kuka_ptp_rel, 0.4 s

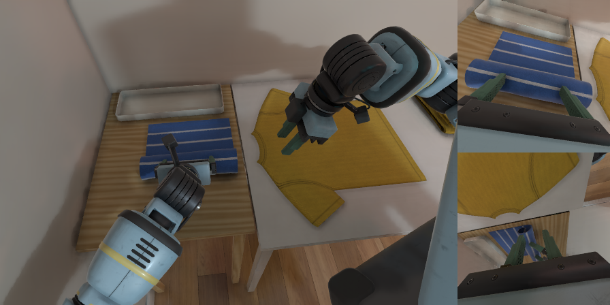R joints 134 15 -71 99 91 -92 16, 497 33 174, 18 28 -94, -93 37 -7, 35. L joints 116 60 -81 117 -128 54 46, 622 228 61, 71 -27 -65, -36 -93 0, 110. Torso joints 255. Base. Camera 237 304 612, 53 -27 -80, -45 -89 0

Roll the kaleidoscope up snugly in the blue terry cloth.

R: PTP_REL {A1 0.15, A2 -0.08, A3 0.07, A4 -0.15, A5 0.08, A6 -0.10, A7 -0.04}
L: PTP_REL {A1 1.78, A2 -7.62, A3 -1.69, A4 -10.85, A5 1.64, A6 -2.08, A7 -3.01}
SET_torso({t1 -1.2})
